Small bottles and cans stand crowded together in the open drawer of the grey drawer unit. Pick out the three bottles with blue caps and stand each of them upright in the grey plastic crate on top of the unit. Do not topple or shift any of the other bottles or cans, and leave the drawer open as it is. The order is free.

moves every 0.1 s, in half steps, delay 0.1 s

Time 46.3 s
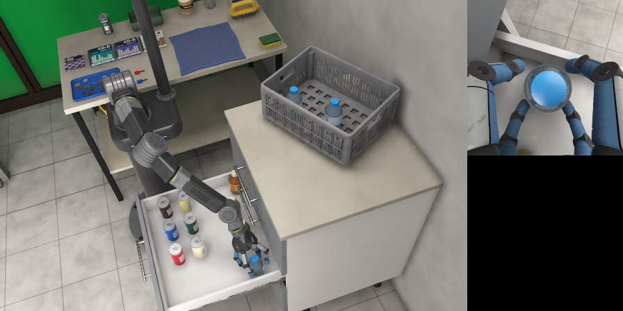C551 R478909442534582454409541505075t500454647i546500647m500546647r455500647e390807509

Rt500505500i495500500m500495500r506500500
Rt500505500i495500500m500495500r506500500
R500500500t500501500i499500500m500498500r502500500
Rt500508498i488500497m500488497r513500497
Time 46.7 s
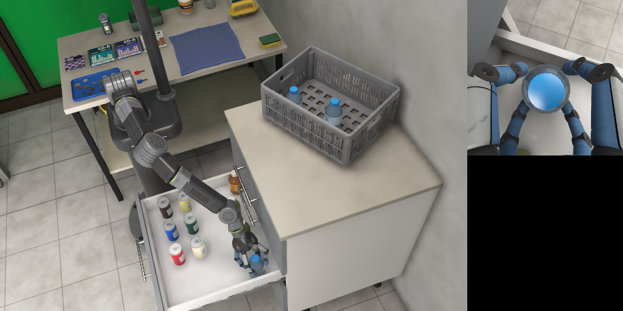C551 R478909442534582454409540504068t500459647i543500647m500543647r458500647e390807509

Rt500515495i477500493m500477493r524500492
Rt500521493i469500489m500470489r531500488
hold
Rt500518494i471500490m499471489r529500489
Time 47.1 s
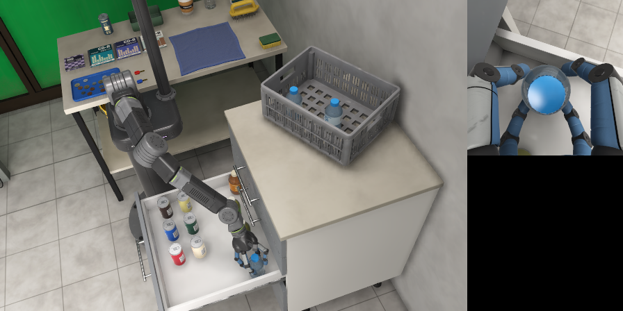C551 R478909442534582454409540504063t500461646i541500646m501541646r460500646e390807509

hold
R500498500i472500490r529501489
R496480502
R494458503
R490428501
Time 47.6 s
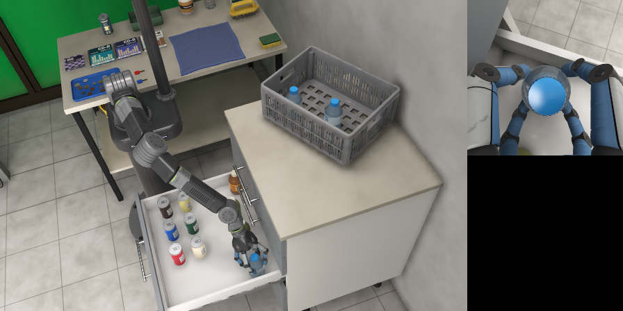C551 R477907442534582454409540504063t500462646i540500646m500541646r460500646e389805508

R488408501
R486388497502498500500
R483376496504496500500
R479368494504496500500
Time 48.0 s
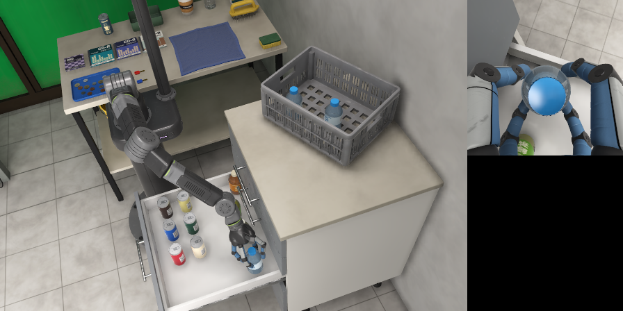C551 R475891442535582455409541503063t500462646i540500646m500541646r460500646e383792504

R478364496504494500500
R478360504504492500500
R477358512504488502500
R478356524504484502500i472499490r529502489
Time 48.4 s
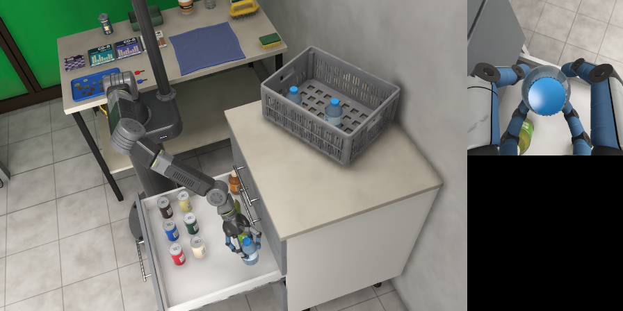C551 R472870442537583458409541501063t500462646i540500646m500541646r460500646e375778503

R479354534504480504500
R481356548504478504500
R482358558504474504500
R482362564502472504500e436434519
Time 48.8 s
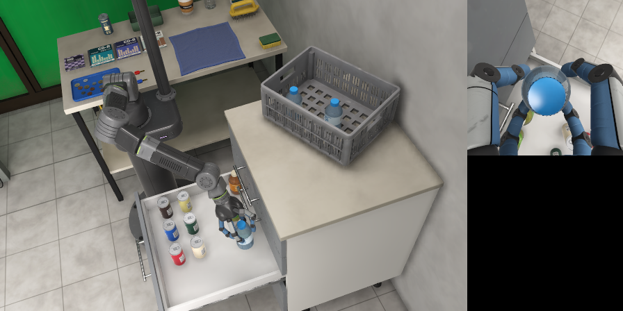C551 R469848448540584463409540491063t500462646i540500646m500541646r460500646e365764505

R483364566503470506500
R483364568503470506500
R483364570503470506500
R483364570502470504500
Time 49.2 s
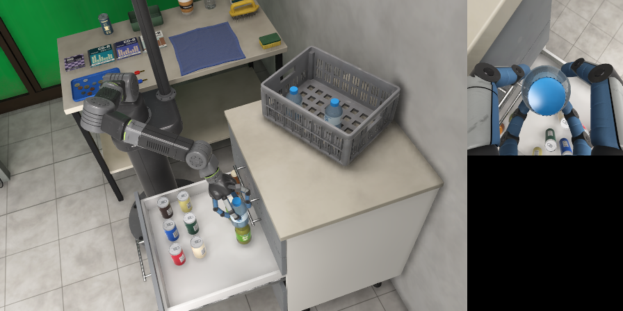C551 R467827459543585470410537478063t500462646i540500646m500541646r460500646e356755508

R483366570502470504500
R483366570503470506500m498471489r529503489
R483366570503470506500
R483364570503470506500
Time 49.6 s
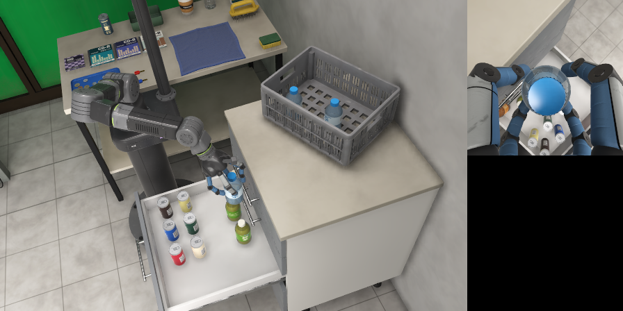C551 R464806470545587478414535464063t500462646i540500646m500541646r460501646e350748513

R483364570503470506500
R483364570502470504500
R485364570502470504500
R487366572502468504500
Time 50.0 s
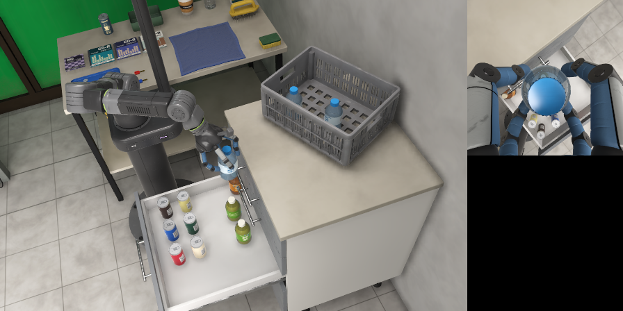C551 R462785481545588486420534451063t500462646i540500646m500541646r460501646e347743517

R492368575502468504500
R502372582502468504500
R517380589502470502500
R536396599504470500500
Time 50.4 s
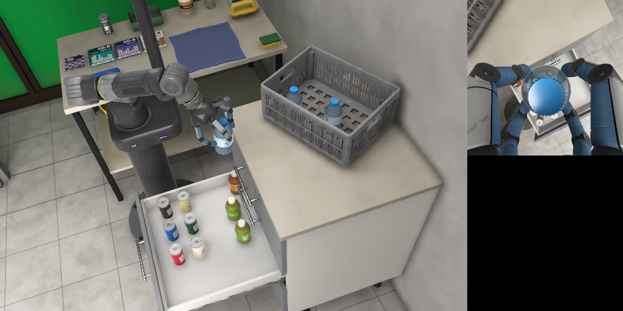C551 R462765493545589495428533439063t500462646i540500646m500541646r460501646e350739520

R555412603504472496500
R573434607503474494500
R588452610501478492500
R600474608501480490500
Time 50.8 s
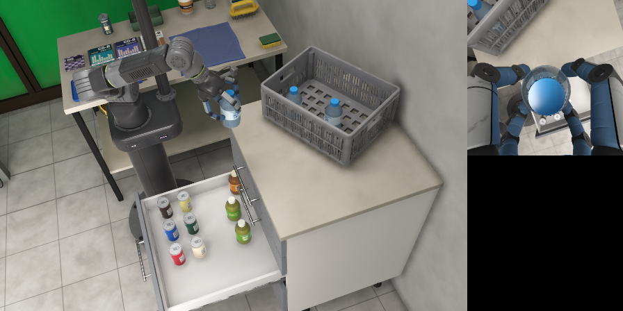C551 R471753509548588502438536430063t500462646i540500646m500541646r460501646e359736522

R607490606501484488500
R613500601501486488500
R615504601501486488500
R615504601501486488500
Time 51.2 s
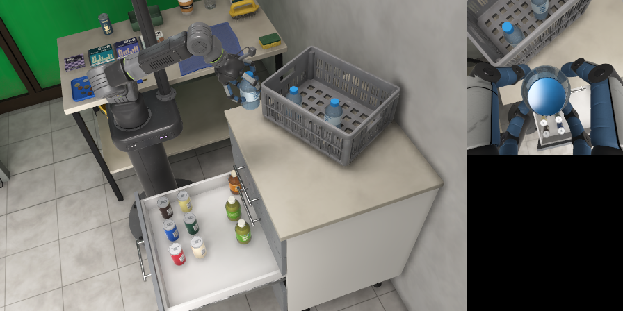C551 R488752525552585507447539425063t500462646i540500646m500541646r460501646e372736525

R615506601503486488500
R615506599503486486500i472500490r529504488
R615506599503486486500
R615506601501486486500
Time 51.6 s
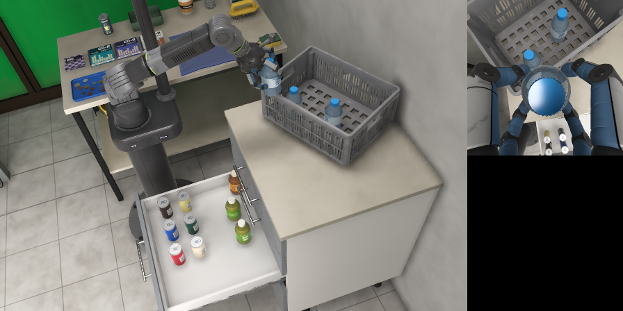C551 R506753540557581512455543422063t500462646i540500646m500541646r460501646e387739529

R615506601501486488500
R615506601501488488500
R615508599501488488500
R608506595501488488500
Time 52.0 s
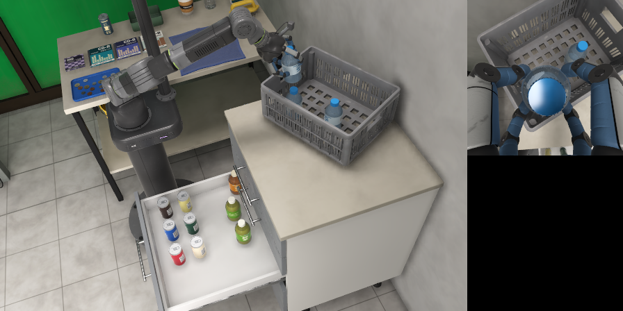C551 R524754556561578517464546419063t500462646i540500646m500541646r460501646e403743538

R600506588501488488500
R580504572501490490500
R560504552501494492500
R537504530
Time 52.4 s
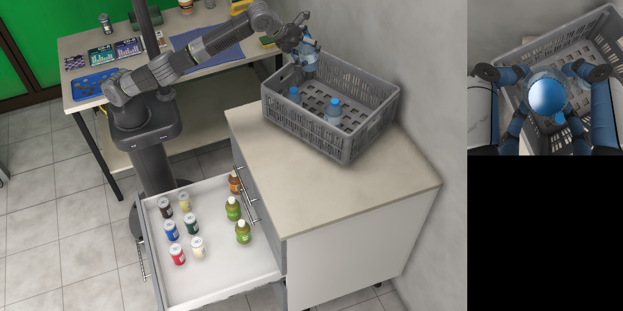C551 R538754568564574521471548417063t500462646i540500646m500541646r460501646e416748551

R520502516
hold
hold
Rt500517495m497470489r529504489
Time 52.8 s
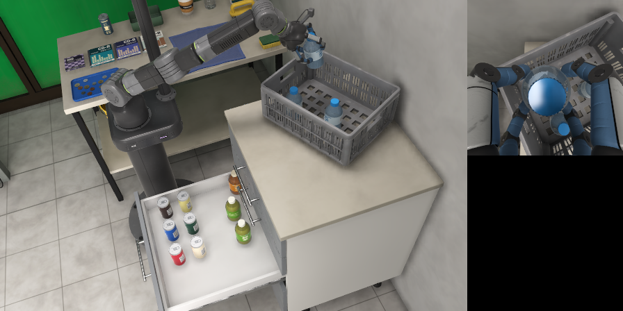C551 R540755570565573521472549417063t500462646i540500646m500541646r460501646e418749554

hold
R500502500
R506518501
R512538503498498502500
R522566504498498504500
R529588505497498508500
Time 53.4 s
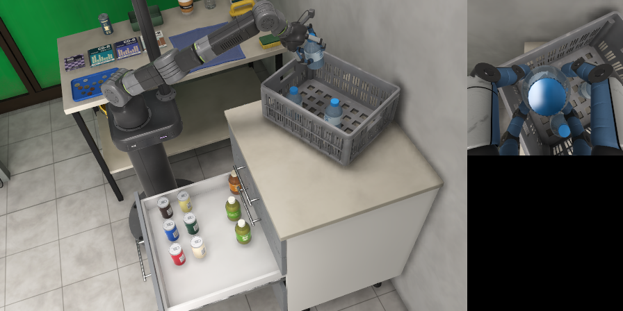C551 R541758570564574521472548417063t500462646i540501646m500541646r460501646e419751553

R531600507497498508500
R531608509497498508500
R529606509497500508500
R525604509497500508500
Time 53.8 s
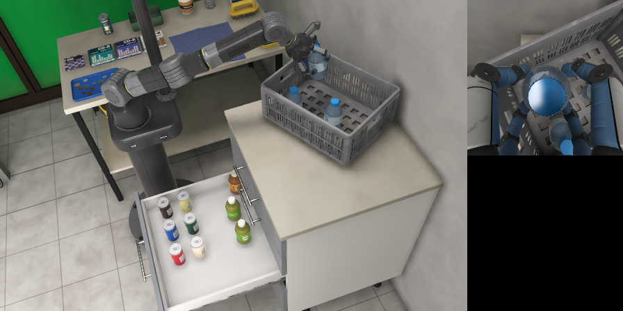C551 R546773571561577521471546416063t500462646i540501646m500541646r460501646e422757553

R523602512497500508500
R519596512497500508500
R515588511
R511576505498500504500
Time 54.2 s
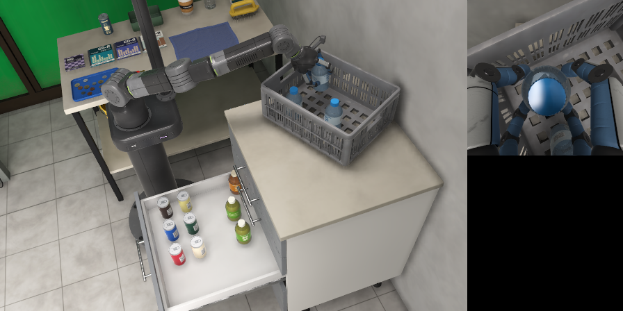C551 R549788573557580519469543415063t500462646i540501646m500541646r460501646e426763554

R506560503
R502548502500500502500
R500532500
hold
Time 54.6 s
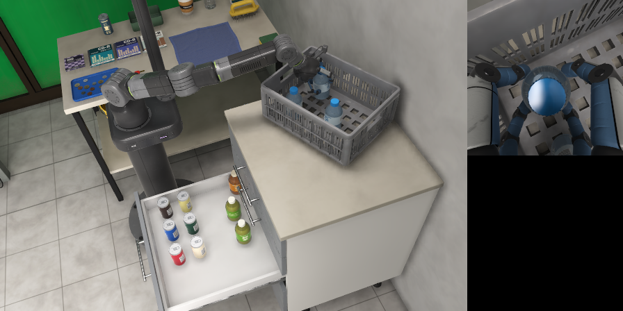C551 R550798573556581519468542415063t500462646i540501646m500541646r460501646e426766552

R500508500
hold
hold
hold
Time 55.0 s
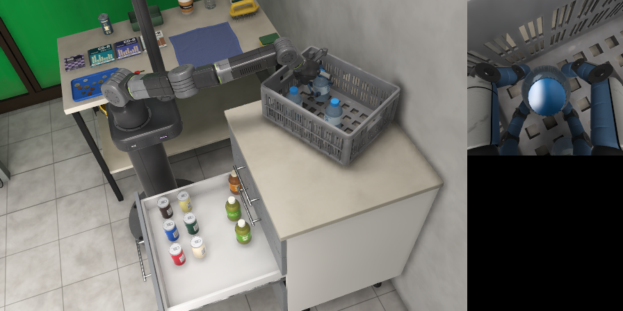C551 R550799573556581519468542415063t500462646i540501646m500541646r460501647e426766552

Rt500509498i485500497m498484496r515502496
Rt500501500i499500500m500499500r501500500
Rt500499500i501500500m500501500r499500500
Rt500499500i501500500m500501500r499500500
Rt500498500i501500500m500501500r499500500
Rt500497500i502500500m500502500r498500500
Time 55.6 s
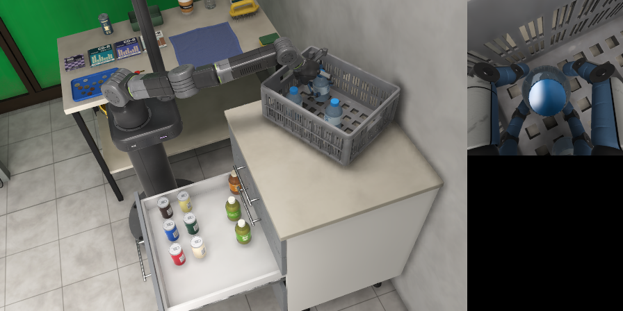C551 R550799573556581519468542415068t500460646i543501646m500543647r458501647e426766552

Rt500491500i509499500m500508500r492500500
Rt500488500i511499500m500510500r488500500
Rr490499500
hold
